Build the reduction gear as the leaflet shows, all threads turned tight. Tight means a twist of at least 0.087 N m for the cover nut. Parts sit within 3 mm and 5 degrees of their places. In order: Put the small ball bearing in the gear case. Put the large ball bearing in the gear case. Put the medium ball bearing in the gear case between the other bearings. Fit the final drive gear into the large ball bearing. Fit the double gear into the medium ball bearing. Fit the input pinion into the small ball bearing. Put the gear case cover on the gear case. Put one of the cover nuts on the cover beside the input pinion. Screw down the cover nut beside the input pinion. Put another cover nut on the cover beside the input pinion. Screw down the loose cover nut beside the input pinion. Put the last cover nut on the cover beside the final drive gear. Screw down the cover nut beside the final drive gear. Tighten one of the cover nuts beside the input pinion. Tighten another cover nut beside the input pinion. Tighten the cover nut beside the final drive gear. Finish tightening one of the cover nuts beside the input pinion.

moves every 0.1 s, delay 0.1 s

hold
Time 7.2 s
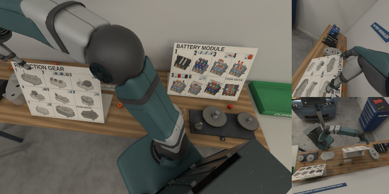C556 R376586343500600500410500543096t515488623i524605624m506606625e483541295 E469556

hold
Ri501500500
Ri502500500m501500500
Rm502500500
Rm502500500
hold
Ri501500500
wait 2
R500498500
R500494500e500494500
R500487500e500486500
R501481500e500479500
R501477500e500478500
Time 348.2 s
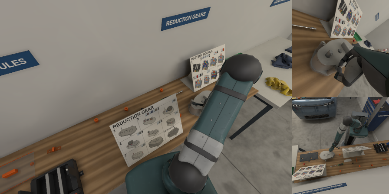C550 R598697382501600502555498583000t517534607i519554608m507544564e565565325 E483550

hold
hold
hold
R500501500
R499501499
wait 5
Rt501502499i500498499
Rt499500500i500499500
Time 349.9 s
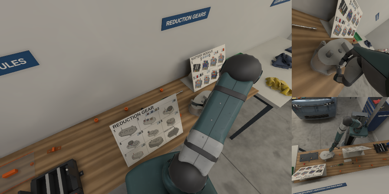C550 R598697382501600502555498583006t517531606i519559608m507544564e565565325 E483550

Rt500501500m500499507
Rt501501500m500500506
Rm500500504
hold
Rm500500502
hold
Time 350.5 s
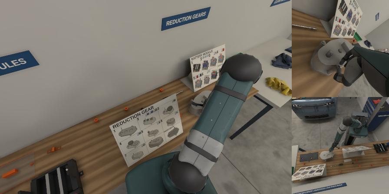C550 R598697382501600502556498583006t518532606i518561608m507543573e565565325 E483550

hold
R499501500
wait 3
Rt500505500i501495500
hold
Ri501495500
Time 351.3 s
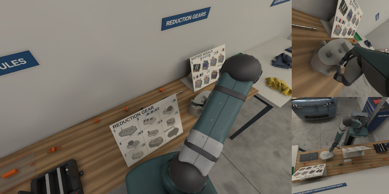C550 R598697382501600502555498583003t518534606i518559608m507543574e565565325 E483550

Rt500498500i500495500
Ri500499500
Rt500500499i500498499
R500500500t500503498i500498498m500500497
hold
Rt501503499i501496498m500500497
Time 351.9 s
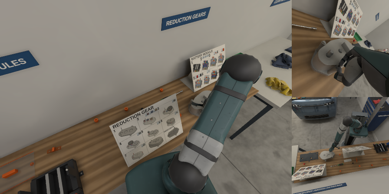C550 R598697382501600502555498583000t518535606i519556608m507544573e564565325 E483550

Rm500500497
Rm500500497
Rt500503499m500500497
Rm500500497
hold
Rm500500497
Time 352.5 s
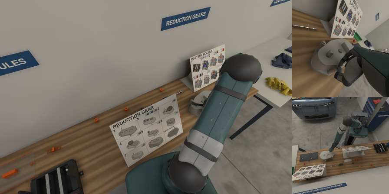C550 R598697382501600502555498583000t518535606i519555608m507544567e564565325 E483550

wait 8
Rt500502499i500499499m500500501
Rt500498500i500504500m500500502
Rt499498500i501505500m500500503
Rt496498500i504504500m500500503
Rt493500500i507500500m500500503
Rt492501500i508497500
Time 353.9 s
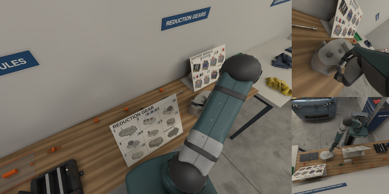C550 R598697382501600502555498583004t516533606i520560608m507544567e564565325 E483550

Rt494502500i505496500m500500502
Rt498503500i501495500
Rt502506499i497494499
Rt505507499i496493498m500500501
Rt505505499i496495498
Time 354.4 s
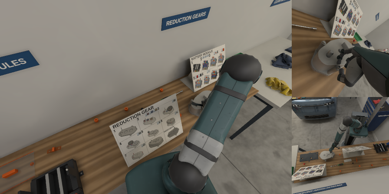C550 R598697382501600502555498583000t509537606i527554608m507544570e564565325 E483550

Rt505503499m500500501
Rt505503498
Rt506503498i497496497
Rt507503498i497497497
Rt507503498i496497498m500500501
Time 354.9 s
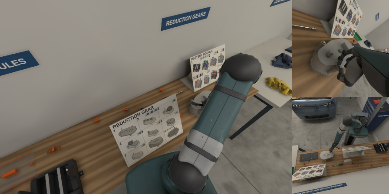C550 R598697382501600502555498583000t511537606i524554609m507543571e564565325 E483550

Rt507504497i496496497
Rt506505497
Rt505505498
Rt503499500i500501500
Rt503498500i500504500
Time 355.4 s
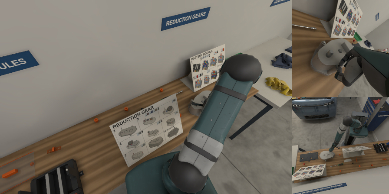C550 R598697382501600502555498583000t517535606i519555608m507543572e564565325 E483550

Rt502497499i499505499
Rt498498500i501504500
Rt493499500i505501500
Rt490501500i509498500
Rt490502500i508496500
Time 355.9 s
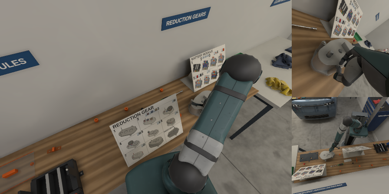C550 R598697382501600502555498583004t517533606i520560608m507543572e564565325 E483550

Rt495503500i504495500
Rt500505500i499494499
Rt504507499i496493498
Rt505505499i496494498
Rt505503499
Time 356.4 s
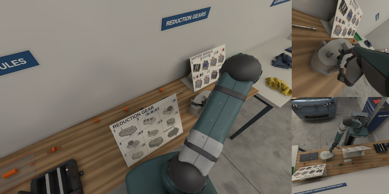C550 R598697382501600502555498583000t510538606i526553608m507543572e564565325 E483550

Ri497496498
Rt506503498i497497497
Rt506503498i496497497
Rt507503497i496497497
Rt507504497i496496497
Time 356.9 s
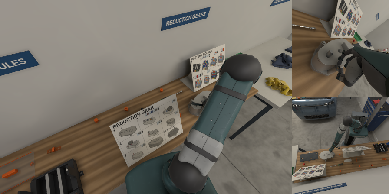C550 R598697382501600502555498583000t512536607i523555609m507543572e564565325 E483550

Rt506504497
Rt505505498i499496498
Rt503500500i499500500
Rt502499500i499503500
Rt502498499i500505499
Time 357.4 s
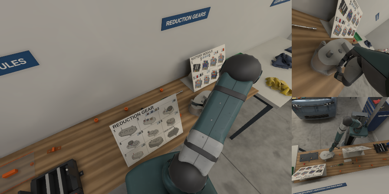C550 R598697382501600502555498583000t518535606i519555608m507543572e564565325 E483550

Rt499498499
Rt495498500i504502500
Rt491500500i508499500
Rt490502500i509497500
Ri505496500
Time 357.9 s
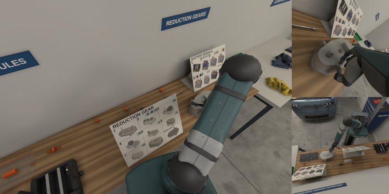C550 R598697382501600502555498583004t515533606i522560608m507544572e564565325 E483550

Rt498504500i500494499
Rt503506500i497493499
Rt505507499i496493498
Rt504504499
Rt505504499i497496498
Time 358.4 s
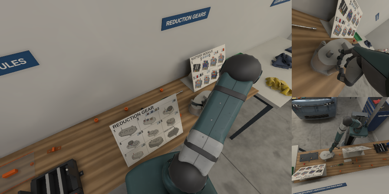C550 R598697382501600502555498583000t510537606i526553608m507543572e564565325 E483550

R500501500t505503498
Rt506503498i496497497
Rt507503497i496497497
Rt507504497i496497497
Rt507504497i497496497
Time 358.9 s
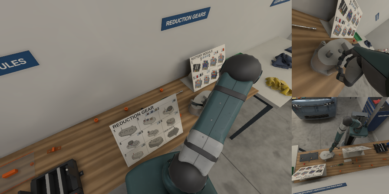C550 R598697382501600502555498583000t513536607i523555609m507543572e564565325 E483550

Ri498496498
Rt504505498
Rt502499500i499501500
Rt502498500i499505500
hold
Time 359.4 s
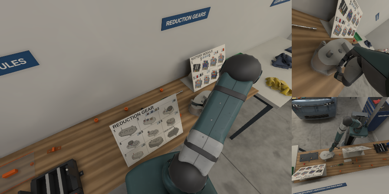C550 R598697382501600502555498583000t518535606i519555608m507543572e564565325 E483550

Rt497498500i502504500
Rt492500500i506500500
Rt489501500i509497500
Rt491502500i507496500
Rt496503500i503495499
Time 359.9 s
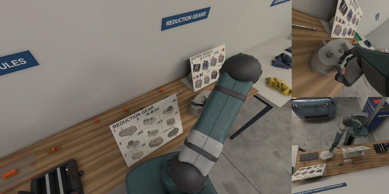C550 R598697382501600502555498583003t513533606i524559608m507544572e565565325 E483550

Rt502505499i499494498
Rt505507499i496493498
Rt505505499
hold
Rt505503499i497496498
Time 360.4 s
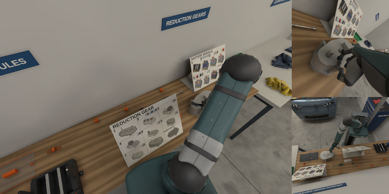C550 R598697382501600502555498583000t510537606i526553608m507544572e565565325 E483550

Rt506503498
Ri496497497
Rt507503497i496497497
Rt507504497i496496497
Rt506504497
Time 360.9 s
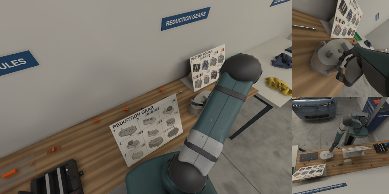C550 R598697382501600502555498583000t514536607i522555609m507544572e564565325 E483550

Rt505505498i499496498
Rt502500500i499501500
Rt502499500i499504500
Rt502498499i499505499
Rt499498500i501504500
